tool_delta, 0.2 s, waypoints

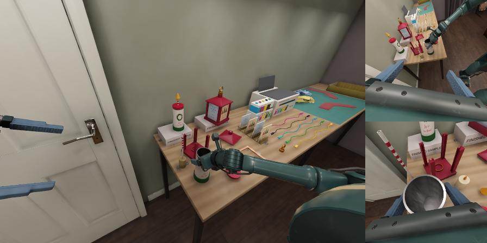R 91 485 444, -36 66 66, 88 -1 48, 90. L -264 202 192, 67 54 51, 30 42 -85, 110. Base. Camera 615, 0 54 84, 100 0 0

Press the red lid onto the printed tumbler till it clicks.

R506500495 L500500500 B500500500
